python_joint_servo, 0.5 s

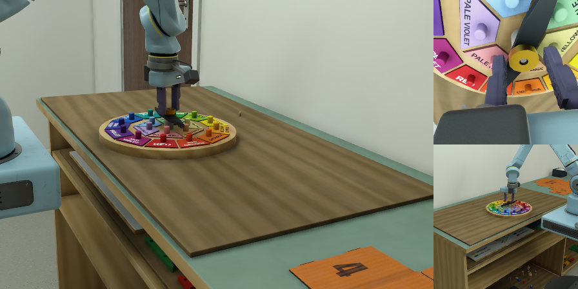R joints 0 38 24 121 -43 31 -75, 470 134 840, 1 0 -100, 89 46 1, 38. Torso joints 495. Base. Camera 3 -894 1126, 48 82 -31, 87 -50 4
arm.servo_j([0.004, 0.660, 0.420, 2.118, -0.744, 0.544, -1.305])
arm.gripper.move(0.038)
torso.move(0.495)
base.move(0.000, 0.000, 0.000)

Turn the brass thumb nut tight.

arm.servo_j([0.288, 0.795, 0.781, 2.074, -1.161, 0.781, -2.227])
